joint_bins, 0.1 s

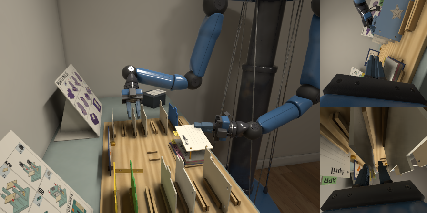R joints 52 7 97 47 -102 -82, 445 -426 103, 54 47 -70, -66 75 0, 28. L joints -39 -10 84 122 -32 -29, 381 -156 90, 41 -91 3, -10 -8 -99, 2. Torso joints 707. Base. Camera 1171 103 489, -82 -45 -36, -49 87 1

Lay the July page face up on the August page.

128 128 128 128 128 128 76 128 128 127 129 128 127 0 128 128 128 128
